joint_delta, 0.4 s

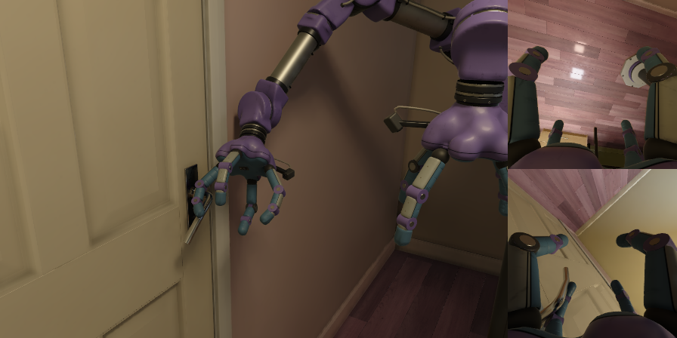R joints -60 147 75 58 30 64, 798 -456 1006, 69 30 -65, 63 17 75, 121, tips 0 -70 179, 70 0 178, 0 71 179, -71 7 179. L joints 81 -23 24 46 -134 137, 747 -34 1102, 0 0 -100, -40 -92 0, 195, tips 0 110 179, 110 0 179, 0 -110 179, -110 0 179. Camera 1430 134 1404, -72 -61 -33, -64 77 0

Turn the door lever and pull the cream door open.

R492497503497529511500t500501500i500500500m500500500r497475499 L502500496499503498500
